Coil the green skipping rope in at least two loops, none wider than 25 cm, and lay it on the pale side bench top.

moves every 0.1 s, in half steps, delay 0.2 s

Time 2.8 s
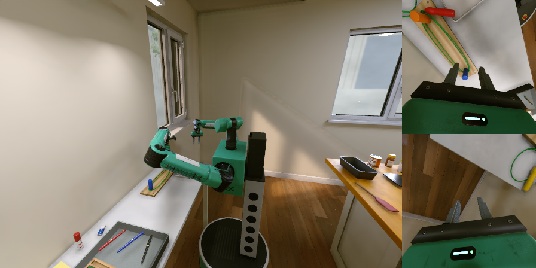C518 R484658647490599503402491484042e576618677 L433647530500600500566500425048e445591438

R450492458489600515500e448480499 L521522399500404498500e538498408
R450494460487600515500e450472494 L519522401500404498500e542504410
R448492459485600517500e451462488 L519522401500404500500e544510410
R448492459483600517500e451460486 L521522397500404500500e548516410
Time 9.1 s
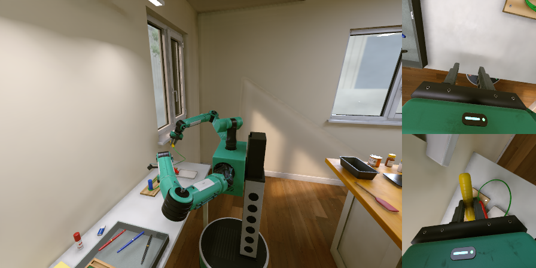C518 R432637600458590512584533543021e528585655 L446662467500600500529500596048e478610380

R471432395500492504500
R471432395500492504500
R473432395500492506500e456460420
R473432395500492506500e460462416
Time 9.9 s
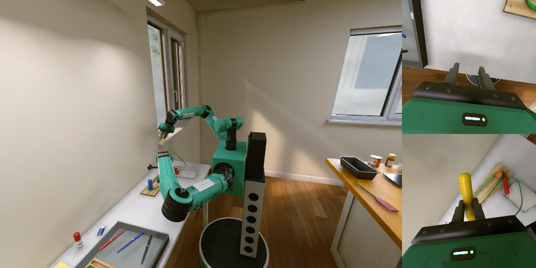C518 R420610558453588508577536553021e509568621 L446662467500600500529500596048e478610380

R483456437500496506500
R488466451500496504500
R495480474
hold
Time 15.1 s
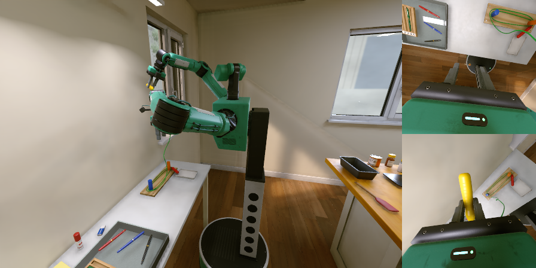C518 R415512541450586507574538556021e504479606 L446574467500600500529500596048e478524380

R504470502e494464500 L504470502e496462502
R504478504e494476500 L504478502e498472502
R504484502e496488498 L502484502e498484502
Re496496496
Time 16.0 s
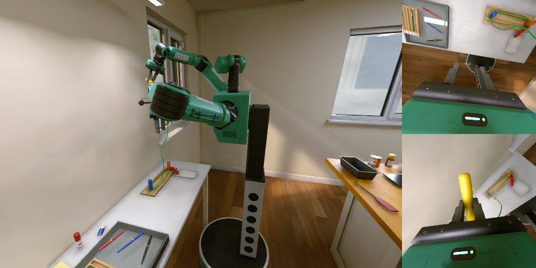C518 R415505542450586507574538556021e504471607 L446567467500600500529500596048e478516380

R467432436496498532500
R461418432494498538500
R462394462492500542500 L504498500
R468374506488504543500
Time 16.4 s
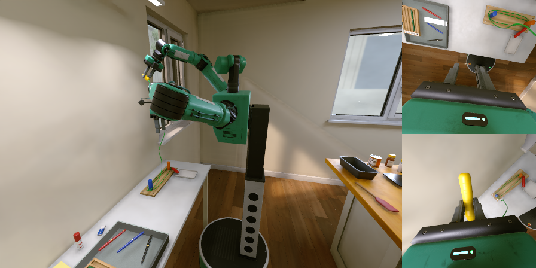C518 R409495531436576504565552556021e505468597 L446567467500600500529500596048e478516380

R483376559488508535500
R497388598489510525500
R506404620489512515500
R512420626487514511500
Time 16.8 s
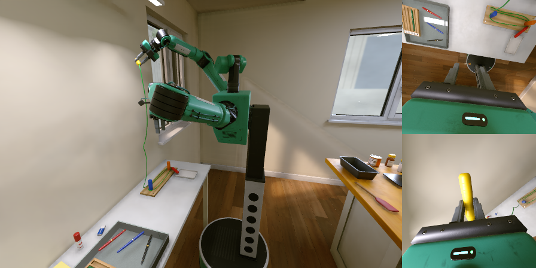C518 R402470535418557502550571549021e511464601 L446567467500600500529500596048e478515380

R516434627486516509500e537498556
R520446631486518507500
R527458639486522505500
R529470643484522505500
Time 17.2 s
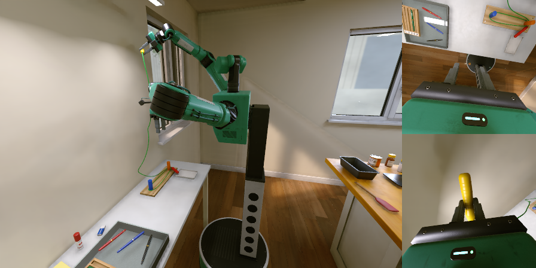C518 R404454562414551506549579536021e519464615 L446567467500600500529500596048e478516380

R531474647484522505500
R531478647486522505500
R533480643486522505500e539514550
R535478640486522505500e538514546
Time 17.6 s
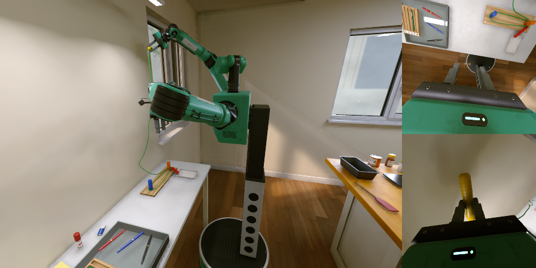C518 R409448593414549514551584519021e527467629 L446567467500600500529500596048e478516380

R541474638490522506500e536514544
R545472636496520506500e534516540
R551472636500520504500e534514534
R555470635504520504500e534514530
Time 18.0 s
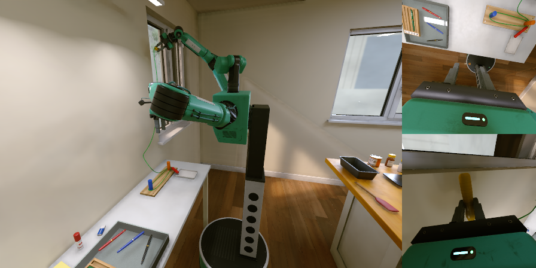C518 R416444623415547524549587503021e536470639 L446567467500600500529500596048e478516380

R561466631510518506500e535512526
R566464627514516503500e537510524
R572460625518516503500e535510522
R574460623520516503500e533510520
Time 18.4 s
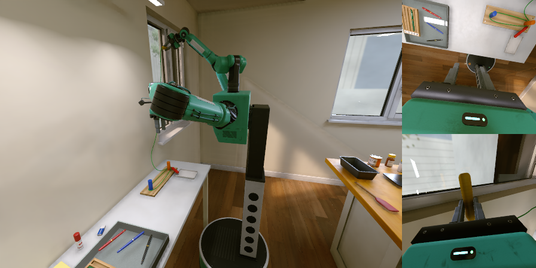C518 R427438653418543537547588501021e545472646 L446567467500600500529500596048e478516380

R574462623520516503500e531510517
R574462623520516501500e527510517
R578466622518516501500e525510517
R582468618518516499500e517516519
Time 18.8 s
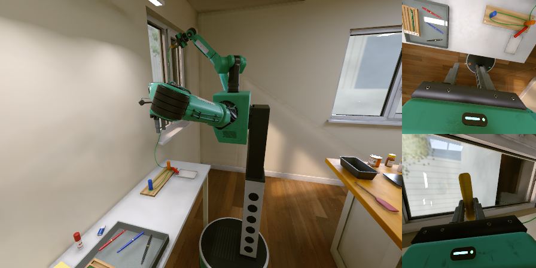C518 R442429680422535552546588509021e553475650 L446567467500600500529500596048e478516380

R586472616520516497500e511520519
R588476616520516495500
R592482614518516493500
R589484604516516491500
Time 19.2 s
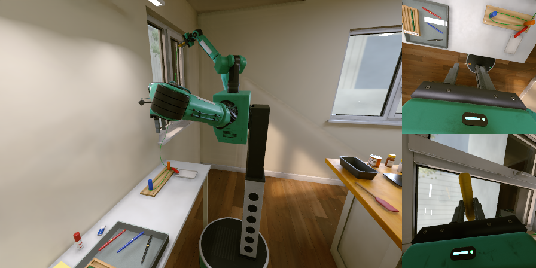C518 R459423706429529565549586516021e557478654 L446567467500600500529500596048e478516380

R557490561510510494500
R521494517
R502496496502502500500
hold
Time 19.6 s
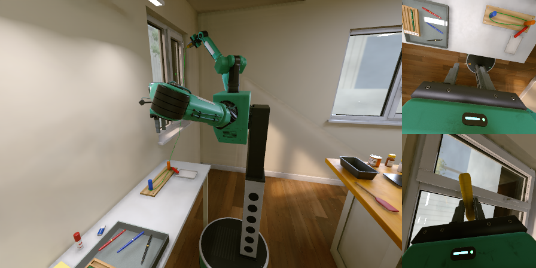C518 R474421724436526573555581519021e559479655 L447567468500600500529500596048e478516380

R502496494
R514496507502502500500
R550492548508508496500
R584490584513514489500
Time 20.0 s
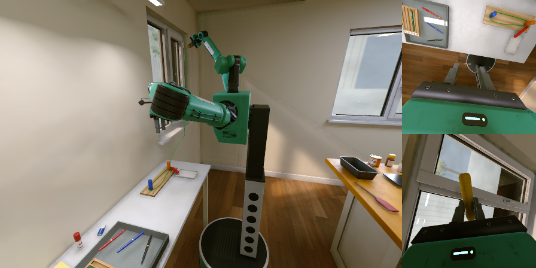C518 R473421724437526573555581519021e559479655 L446567467500600500529500596048e478516380

R599492601515516487500
R605496605515516487500
R607504597515516487500
R610512589515516487500
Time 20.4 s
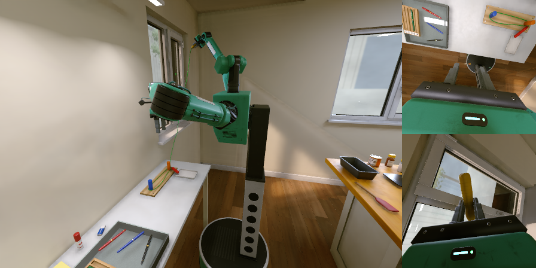C518 R493420745448523582565573521021e560479655 L447567468500600500529500596048e478516380

R620524582511516485500
R626534572509516486500
R627542562507514486500
R627552554505514486500e550558542
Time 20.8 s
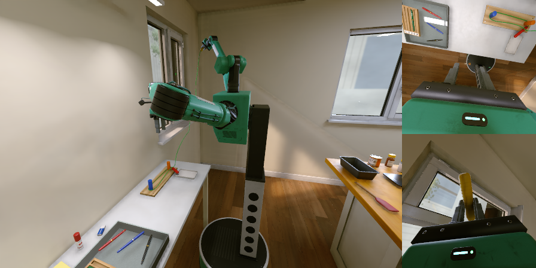C518 R514424762458520588573565520021e566483659 L446567468500600500529500596048e478516380

R624560544501512486500e544572544
R624568538499512484500e540578542
R620572530497512484500e534578536
R619578524497514484500e534580532
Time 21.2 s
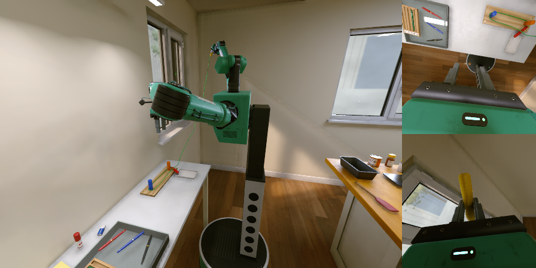C518 R541436774469522592582556514021e577497667 L447567468500600500529500596048e478516380

R621584518495514484500e528580531
R617586510491512482500e525574523
R612592504489512483500e527576519
R610598501489512483500e529580515
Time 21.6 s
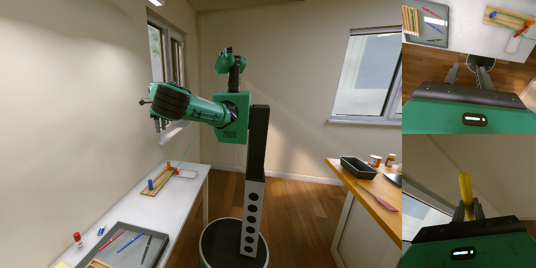C518 R566454780480528594589546505021e584515674 L446567468500600500529500596048e478516380

R606600499487512483500e528576509
R606602495487510485500e528574507
R604602489487510485500
R603604485487510485500
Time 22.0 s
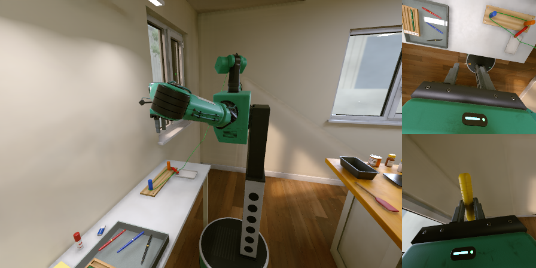C518 R592478781493539592594532493021e590532676 L446567468500600500529500596048e478516380

R599602483485508489500
R597606479485508489500
R593608475485506489500e563570473
R591610472486506491500e582566460
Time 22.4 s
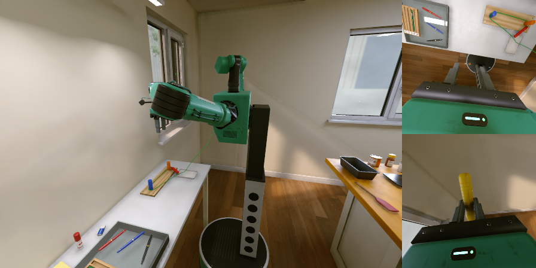C518 R612498778503547588596523485021e599548674 L447567468500600500529500596048e478516380

R591604470486506493500e597554443
R587600470486504493500e599540435
R577586472488504495500e591520435
R563572475490504494500e573512442
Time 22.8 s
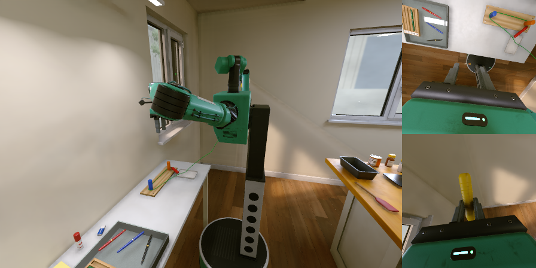C518 R631522773511555583597514478021e619560663 L446567468500600500529500596048e478516380

R547556480492502496500e546512460
R531540486496500498500
R516518493498500498500
hold
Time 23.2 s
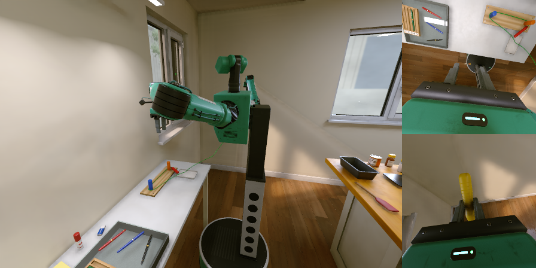C518 R644537769515561578597508475021e631563654 L447567468500600500529500596048e478516380

hold
R502496496
hold
hold
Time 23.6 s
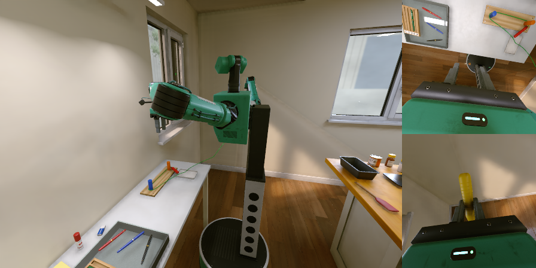C518 R645539769515561578597507475021e631563654 L446567468500600500529500596048e478516380

R502496494
R502496492
hold
hold
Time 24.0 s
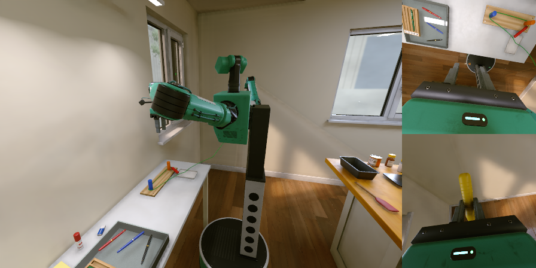C518 R645539769515561578597507475021e631563654 L447567468500600500529500596048e478516380

hold
hold
Le494512500
Le488526499
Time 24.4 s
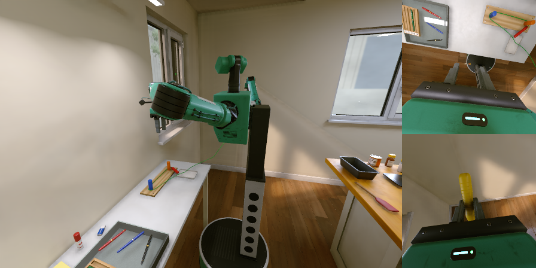C518 R645539768515561578597507475021e631563654 L447567468500600500529500596048e478516380

Le486532499
Le486532501
Le486534501
Le488530501
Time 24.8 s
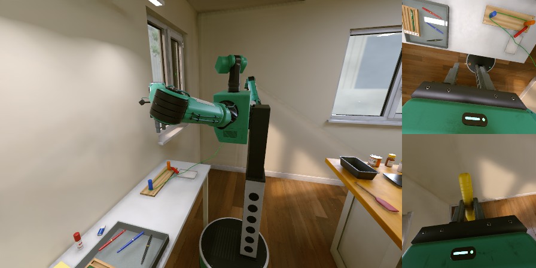C518 R645538768515561578597507475021e631563654 L446567468500600500529500596048e475522380

Le488528503
Le488528503
Le488528503
Le490524502
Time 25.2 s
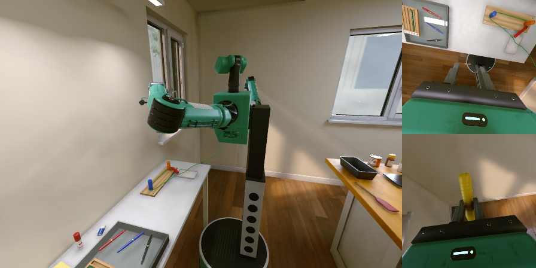C518 R645539768515561578597507475021e631563654 L446567468500600500529500596048e472528380

Le490526502
Le488526507
Le488526507
Le488528507
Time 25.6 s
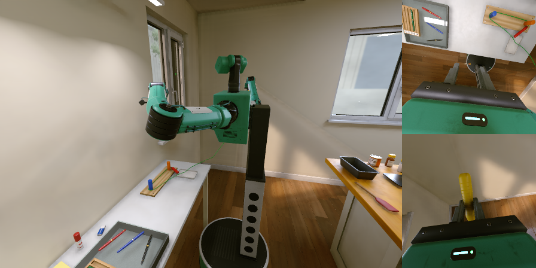C518 R645539768515561578597507475021e631563654 L446567468500600500529500596048e470534380

L502502498500498500500e488530505
L501522512500484498500e481524513
L500546532500466498500
L501566554500452500500
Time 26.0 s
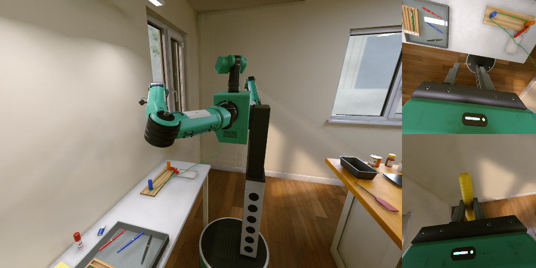C518 R645538768515561578597507475021e631563654 L446569469500600500524500597048e467540382

L504576572500442500500
R502498498 L504588584500432500500
L504594588502426500500
L506598590502424502500e438536581
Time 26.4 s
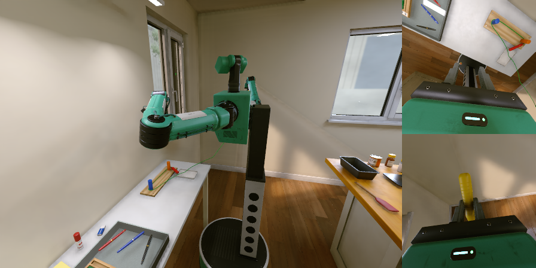C518 R645538768515561578597507475021e631563654 L446582482501600499489501599048e455544393

L506598590502424502500e442540587
L507600592502422500500e447552595
L505600594502422500500e453558598
L503600596502426500500
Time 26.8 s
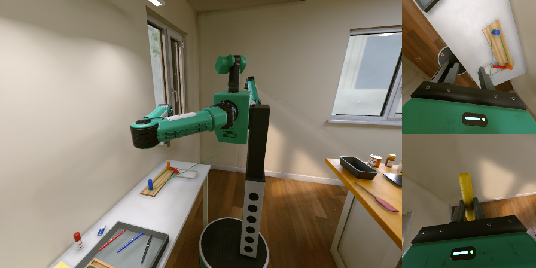C518 R645538768515561578597507475021e631563653 L447604502500600500437500578048e443553411

L501592592502434498500
L500572572502452498500
L499550552502470500500e505580552
L498536540502478500500e532632540
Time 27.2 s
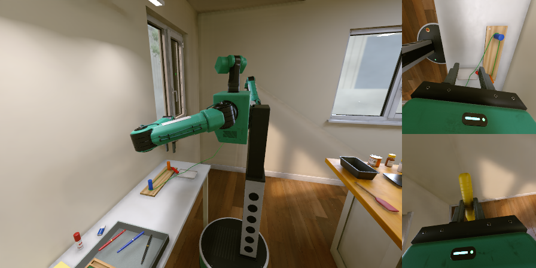C518 R645539769515561578597507475021e631563654 L447626524502600500406502534048e436567431

L498536534502480498500e552656541
L496538534502480498500e558640547
L493554556504474496500e568634571
L490576585504468494500e579630598
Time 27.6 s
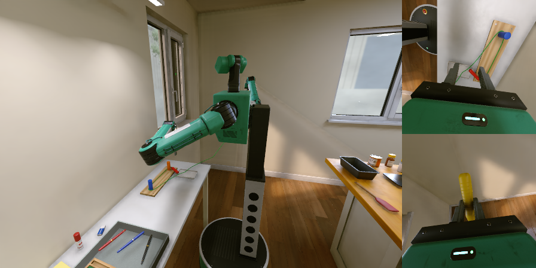C518 R645538768515561578597508475021e631563653 L447633532503600502402503520048e445595440

L487588601504468492500e578606612
L485590605504470492500e568574611
L485584601504472492500e555548605
L485582599506474492500e549532604
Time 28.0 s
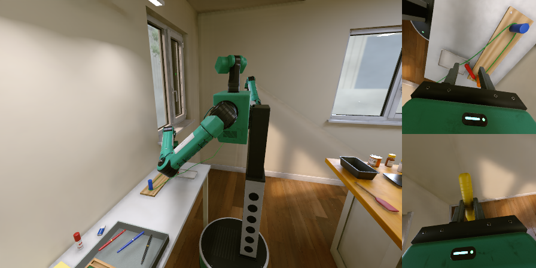C518 R645539769515561578597507475021e631563654 L444650551509599505400509498048e460618462

L486572587504478494500e541516594
L488562575504480494500e532504583
L491548559504484496500e523498567
L492536542502488496500e517494553
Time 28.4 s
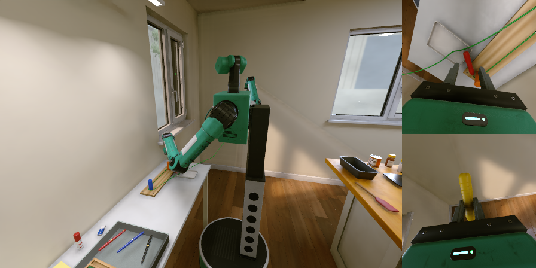C518 R645538768515561578597507475021e631563653 L441667572514599509403516480048e469622482

L495520522502492498500
L496504506
hold
L500498496
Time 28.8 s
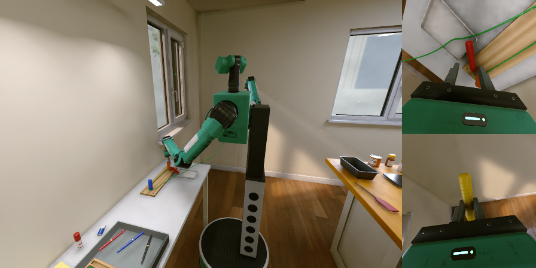C518 R645539769515561578597507475021e632563653 L440674580517598511406519472048e471621489

hold
hold
hold
L500498496
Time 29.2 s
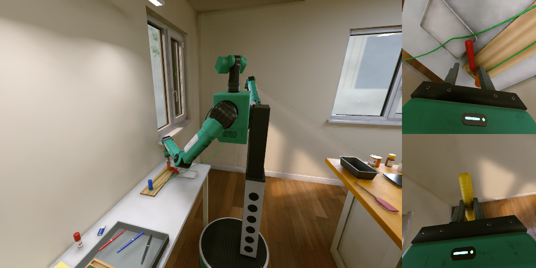C518 R645539768515561578597507475021e632563653 L440674580516598512406519472048e471621489

hold
hold
hold
L500518504500498500500
